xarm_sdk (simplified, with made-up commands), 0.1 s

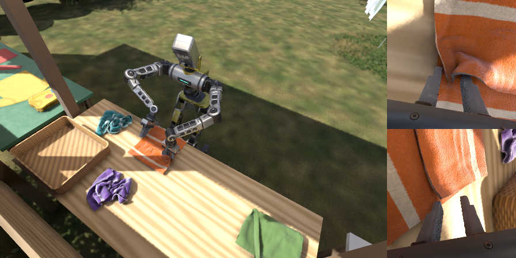R 536 -68 840, 74 0 -68, 68 0 74, 27. L 559 194 833, 6 0 -100, -6 -100 0, 29. Base. Camera 1120 651 1936, -58 -31 -75, -53 85 6
right.set_servo_cartesian([536.3, -68.2, 839.8, 132.5, 0.0, 89.8])
right.set_gripper_position(211)
left.set_servo_cartesian([559.1, 193.9, 832.9, -179.8, -3.5, -3.6])
left.set_gripper_position(224)
base.move(0.0, 0.0, 0.0)

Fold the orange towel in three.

right.set_servo_cartesian([519.4, -69.1, 846.0, 133.6, -0.1, 89.8])
left.set_servo_cartesian([540.4, 199.0, 836.9, -180.1, -4.1, -1.6])
base.move(0.1, 0.0, 0.0)
